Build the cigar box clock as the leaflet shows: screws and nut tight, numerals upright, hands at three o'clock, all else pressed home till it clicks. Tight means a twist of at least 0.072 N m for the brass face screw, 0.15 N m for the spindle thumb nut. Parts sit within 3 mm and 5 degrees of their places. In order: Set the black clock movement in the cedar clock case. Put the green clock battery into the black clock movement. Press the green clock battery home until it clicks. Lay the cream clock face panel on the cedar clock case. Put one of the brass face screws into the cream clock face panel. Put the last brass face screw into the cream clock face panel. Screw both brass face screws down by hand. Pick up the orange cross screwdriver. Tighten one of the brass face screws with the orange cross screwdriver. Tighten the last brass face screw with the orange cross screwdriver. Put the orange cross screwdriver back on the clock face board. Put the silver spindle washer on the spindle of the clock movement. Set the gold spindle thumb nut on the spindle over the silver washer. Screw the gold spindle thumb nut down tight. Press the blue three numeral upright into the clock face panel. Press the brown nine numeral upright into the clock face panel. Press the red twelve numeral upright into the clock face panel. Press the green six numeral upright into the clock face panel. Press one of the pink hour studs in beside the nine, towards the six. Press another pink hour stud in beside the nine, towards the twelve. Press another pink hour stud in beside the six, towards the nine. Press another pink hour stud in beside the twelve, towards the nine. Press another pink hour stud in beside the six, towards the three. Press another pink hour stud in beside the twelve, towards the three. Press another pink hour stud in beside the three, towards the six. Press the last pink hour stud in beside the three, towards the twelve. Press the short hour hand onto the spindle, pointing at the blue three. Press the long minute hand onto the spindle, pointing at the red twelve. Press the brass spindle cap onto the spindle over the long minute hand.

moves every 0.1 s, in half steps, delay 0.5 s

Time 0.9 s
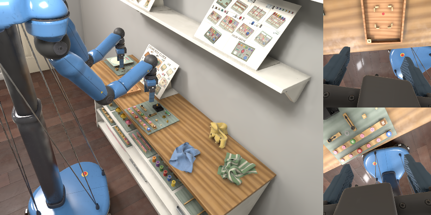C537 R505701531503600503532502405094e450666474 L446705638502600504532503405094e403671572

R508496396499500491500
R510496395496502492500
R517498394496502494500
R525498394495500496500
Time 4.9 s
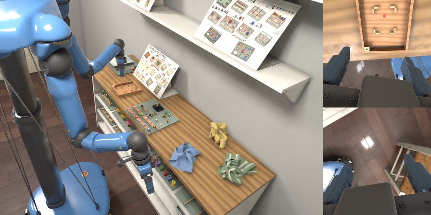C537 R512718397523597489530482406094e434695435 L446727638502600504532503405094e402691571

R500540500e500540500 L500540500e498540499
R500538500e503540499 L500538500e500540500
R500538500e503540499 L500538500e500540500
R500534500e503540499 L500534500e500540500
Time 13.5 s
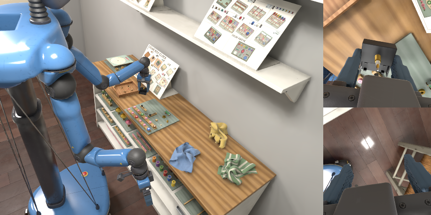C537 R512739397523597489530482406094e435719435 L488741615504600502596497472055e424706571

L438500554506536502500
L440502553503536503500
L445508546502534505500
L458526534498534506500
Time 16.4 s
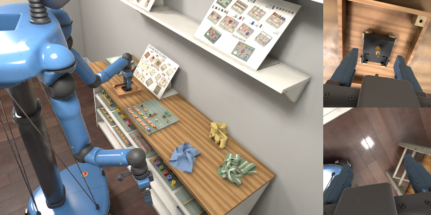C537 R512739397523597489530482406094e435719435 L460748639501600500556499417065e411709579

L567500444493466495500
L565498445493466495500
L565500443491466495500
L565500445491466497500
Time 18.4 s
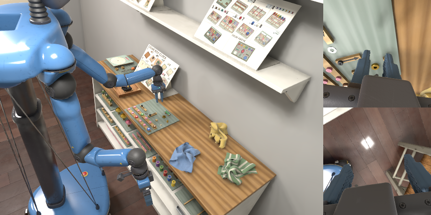C537 R512739397523597489530482406094e435719435 L527744582517597483595489530026e442696565

L516534485490476503500
L506524496494486500500
hold
L499498502
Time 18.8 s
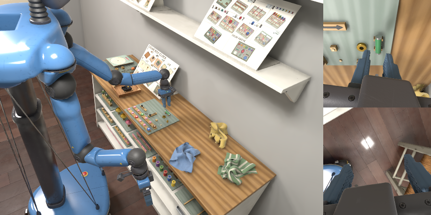C537 R512739397523597489530482406094e435719435 L539746571518596478585496553026e451688563

hold
L500502500
L500516500
L498530499
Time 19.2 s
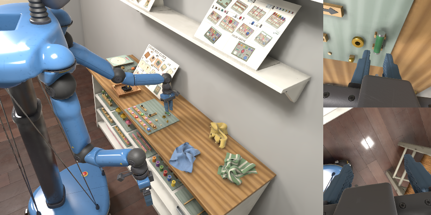C537 R512739397523597489530482406094e435719435 L542751569519595476578500562026e453685563

L497530501
L497522501
L498512499
hold
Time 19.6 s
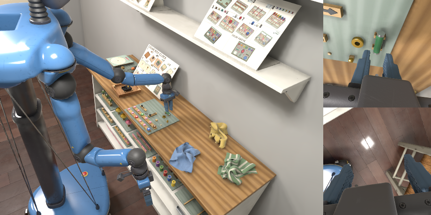C537 R512739397523597489530482406094e435719435 L541753569520595476578500562026e453685563

hold
L500498500499500502474
hold
hold
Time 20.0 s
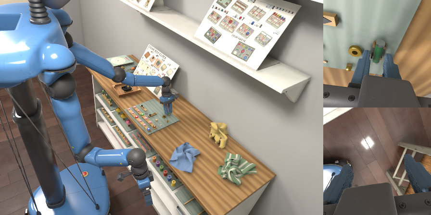C537 R512739397523597489530482406094e435719435 L541758569520595476578500562026e454684563

hold
hold
hold
hold
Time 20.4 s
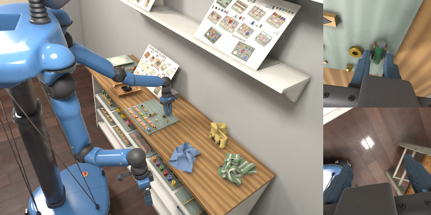C537 R512739397523597489530482406094e435719435 L541758569519595475578501562026e455683563

hold
L500476500501500498500
L499450504
L484434514501500496500
L465428526501502492500
L441454540501502492500
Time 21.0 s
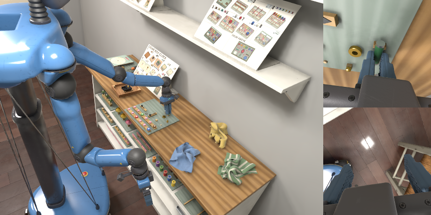C537 R512739397523597489530482406094e435719435 L541758569519595475578501562013e455683563

L425484556501502492500
L415500563501502492500
L415502565502502494500
L415502563502504494500
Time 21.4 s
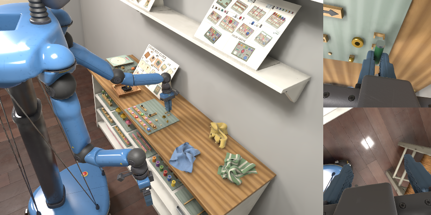C537 R512739397523597489530482406094e435719435 L539746571522595477578497562013e448692563

L415500563503504492500
L415500563505502491500
L415500563505502493500
L417502566505502493500
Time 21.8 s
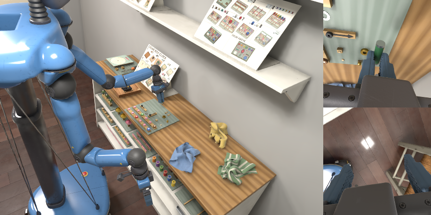C537 R512739397523597489530482406094e435719435 L522742583528593477579491561013e432703566

L417502566505502493500
L417500564506502494500
L415500563506502494500
L415500563506502494500
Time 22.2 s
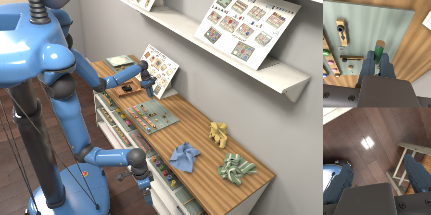C537 R512739397523597489530482406094e435719435 L504742597533592480579484559013e418710568

L417500564508502495500
L417500566508502495500
L417504564508504495500
L423518559511504493500
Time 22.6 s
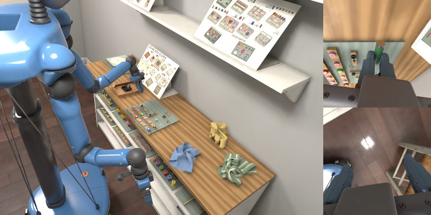C537 R512739397523597489530482406094e435719435 L485742612538591483579477557013e407714569

L435536549511502493500
L464552529508502496500
L490558509504500499500
L500536500504500499500
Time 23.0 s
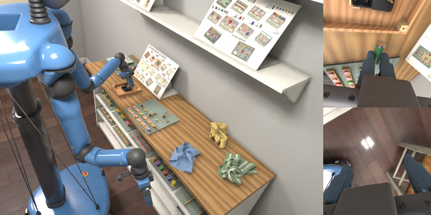C537 R512739397523597489530482406094e435719435 L466742626543589487579470554013e400715570

L501512498
hold
hold
L500504500498500499500
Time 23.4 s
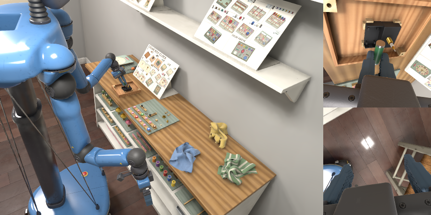C537 R512739397524597489530482406094e435719435 L455751635546588492579464550013e395716568

L501512503
L501514503498500499500
L500510500498500499514
L498506499500500500504
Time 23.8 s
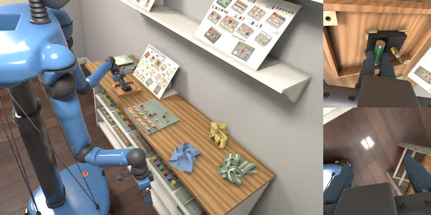C537 R512739397523597489530482406094e435719435 L455754635546588493578463550013e395717567

hold
hold
L500498500
L497488497
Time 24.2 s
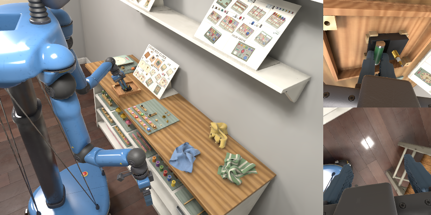C537 R512739397523597489530482406094e435719435 L455757635547588492578463550013e395716568

L495480496502500501500
L495486496
L499494497
hold
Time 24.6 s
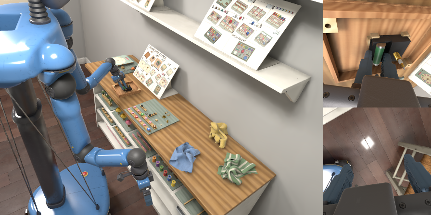C537 R512739397523597489530482406094e435719435 L455757635547588492578463550017e395717568

L501500503500500500483
hold
hold
hold
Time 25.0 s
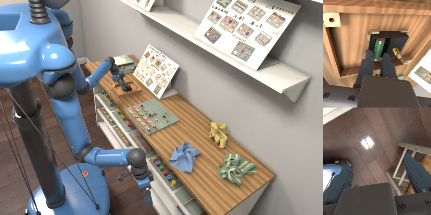C537 R512739397523597489530482406094e435719435 L454754634547588493578463550017e394717567

hold
hold
hold
L500506500
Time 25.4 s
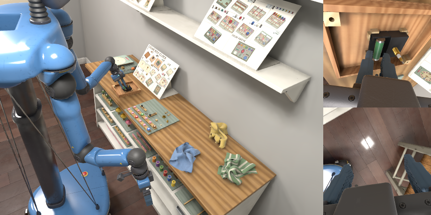C537 R512739397523597489530482406094e435719435 L454754634546588493578463550017e394717567

L500514500
L500518500
L502520501
L502516501
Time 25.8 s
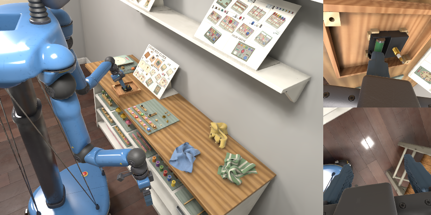C537 R512739397523597489530482406094e435719435 L454754634547588493578463550000e394717567

hold
L500502500
L498496499499500502517
L498494499
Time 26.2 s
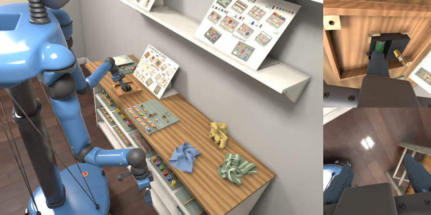C537 R512739397524597489530482406094e435718435 L454756634547588493578462550000e394717567

hold
L499496497
hold
hold
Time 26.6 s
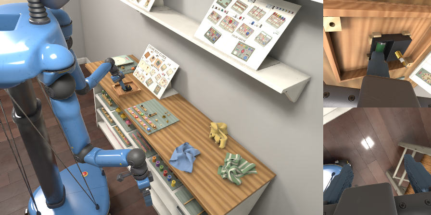C537 R512739397523597489530482406094e435719435 L454757634547588493578463550000e394717567

L499502502
L503508503
L505514504500500500483
L504508501
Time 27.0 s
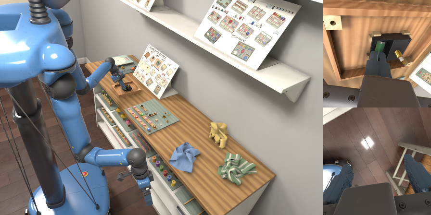C537 R512739397523597489530482406094e435719435 L454756634546588493579463550017e394717566

L502502501
L502500501
L502498501
L500492500
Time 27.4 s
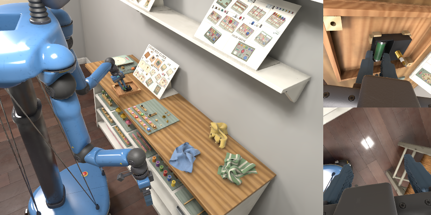C537 R512739397523597489530482406094e435719435 L455758635546588493579463550017e394717567

L500486500
L500490500
L500496500
hold
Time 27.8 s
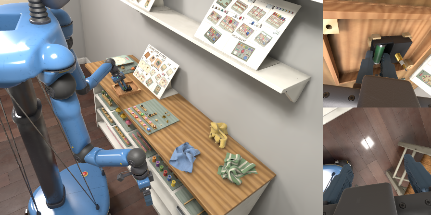C537 R512739397523597489530482406094e435719435 L455758635546588493579463550017e395717567

hold
hold
hold
L500500500498500499517
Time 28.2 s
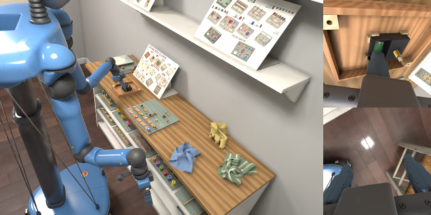C537 R512739397523597489530482406094e435719435 L455756635546588493579463550000e395717567

hold
hold
hold
hold
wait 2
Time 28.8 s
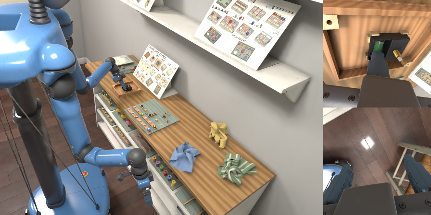C537 R512739397523597489530482406094e435719435 L455756635546588492578463550000e395716568

hold
L500508500503498499500
L499514502503498499483
L500510500
L501502503
hold
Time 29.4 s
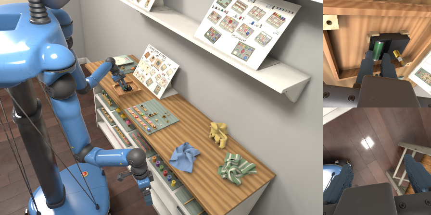C537 R512739397523597489530482406094e435719435 L455756635546588492578463550017e395717568

L502498501
L500492500
L500486500
L500488500
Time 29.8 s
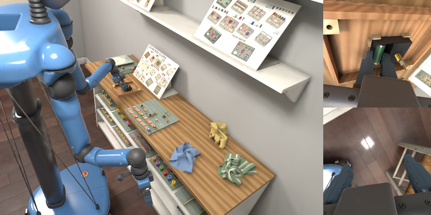C537 R512739397523597489530482406094e435719435 L455758635547588494578462550014e394717567

hold
hold
hold
L500490500
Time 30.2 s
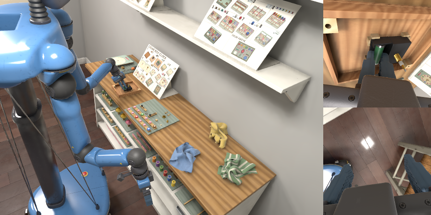C537 R512739397523597489530482406094e435719435 L455757635547588494578462550013e395717567

L500482500
L500486500
hold
hold
hold
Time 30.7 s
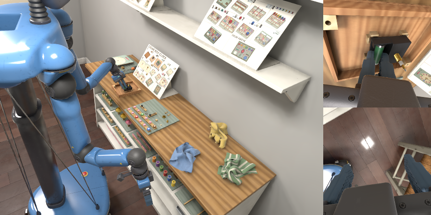C537 R512739397523597489530482406094e435719435 L455756635547588494578462550013e395717567

L498508499
L498516499
L500520500
L500518500500500500515
L500512500500500500504
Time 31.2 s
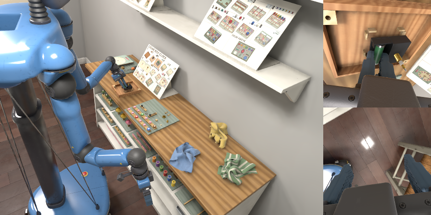C537 R512739397523597489530482406094e435719435 L455754635547588494578462550013e395717568

L498502499
hold
L500500500
hold
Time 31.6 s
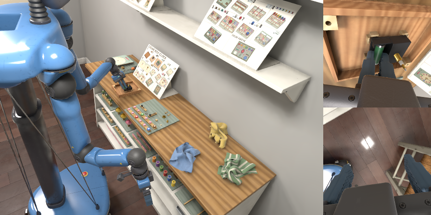C537 R512739397523597489530482406094e435719435 L455758635547588493578462550013e395717567

hold
L498500499
L498498499
L495490496
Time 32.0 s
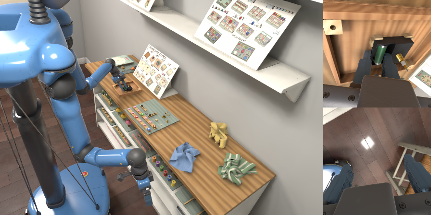C537 R512739397523597489530482406094e435719435 L455758635547588493578462550017e394717567

L493482495
L493478495
L493478495
hold
L498496499
hold
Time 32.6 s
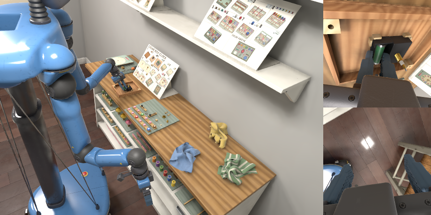C537 R512739397523597489530482406094e435719435 L454757634547588493578462550017e394717566

L500500500
R501500504500500500486 L500496500
R505502527500498500500 L500478500
R513502553501494503500 L502460494502502501520
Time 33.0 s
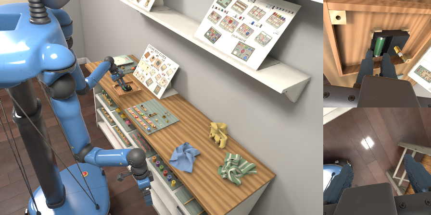C537 R512739397523597489530482406094e435719435 L453753634547588494578462550017e394717566

R518502574501490503500 L510462472502512501500
R519502590502488501500 L519476443504522501500
R514504597504490501500 L526490418506530502500
R508504596503490503500 L528494404506534502500
R503504597503488503500 L530496400506536500500
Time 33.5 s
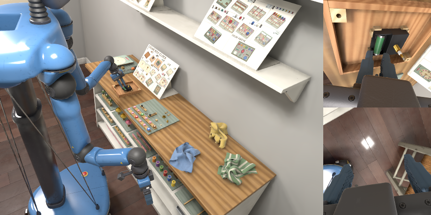C537 R513739401523597489532482407086e434719436 L453750634547588494578462550017e394717566

R501504596504488501500 L530496398506538500500
R503504597502488501500 L530496400506538500500
R508502596501488503500 L530498400506538500500
R511502598501490503500 L530498398506538500500
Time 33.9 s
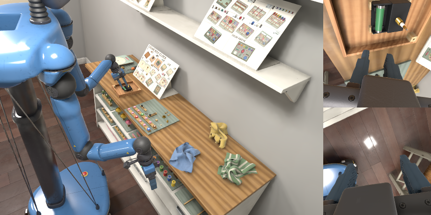C537 R517740421522597492539483409080e433719440 L458746619544589489586462533037e393718559

R511504598501490503500 L530496398506538500500
R512504596501488503500 L530496400507536498500
R511504593504488501500 L532496401505536498500
R509502580504490501500 L530496398505538498500
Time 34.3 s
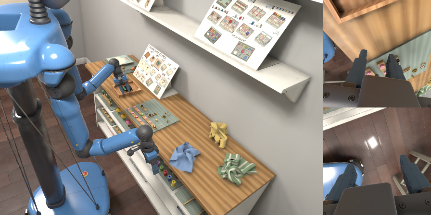C537 R517741442522597494547484413080e434719443 L465745597539590482592461506037e391720551

R505502562502494501500 L530496398505538498500
R503500533500496500500 L530496398505538498500
R501500509 L532496399505538498500
L532496399506536496500
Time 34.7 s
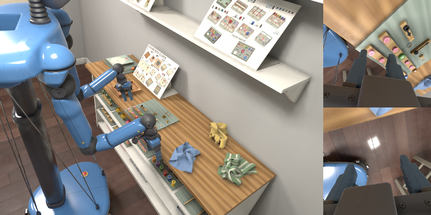C537 R520742466520598497555486418080e439718448 L472744572532592477589462474037e390720548

L532496399506536496500
L530496398503538497500
L532496401503538497500
L529496413504532495500
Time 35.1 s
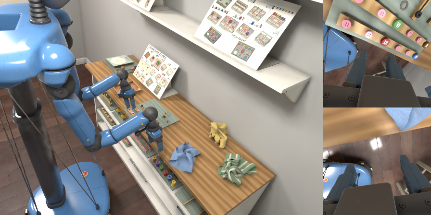C537 R521742475520598497558486420080e441717451 L478743552527592473579463451037e392720546

L523496432503524497500
L512498462501514498500
L504498489
R499498502
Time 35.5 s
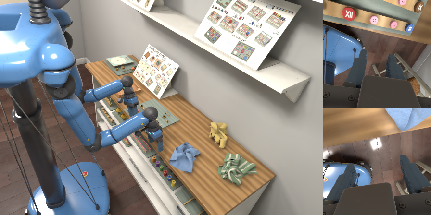C537 R521742475520598498558486420080e441717451 L485743530521593470560464429037e400719544

hold
L500500500
hold
B501501502
